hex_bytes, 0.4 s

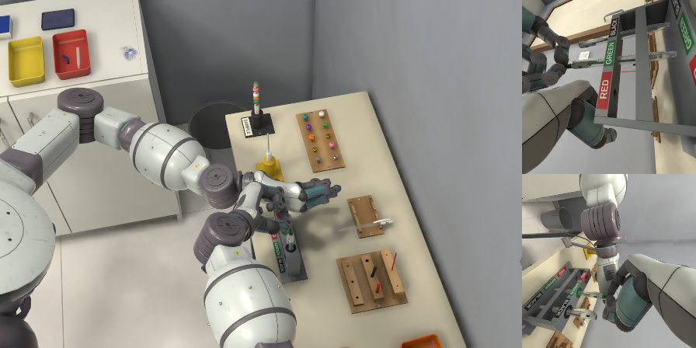R 16 1285 833, 77 61 20, -21 -5 98, 0, tips 24 46 133, 28 68 136, 9 54 85. L 110 1329 930, 87 23 44, -49 50 71, 6, tips 21 -39 153, 24 -77 155, 9 -54 93. Base. Camera 2241, -3 81 59, 100 3 0

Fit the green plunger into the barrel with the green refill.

7E980481F7FB896816FFF8008008007F9810809800800800800800800800800800F19800800800800800800800800800800800800
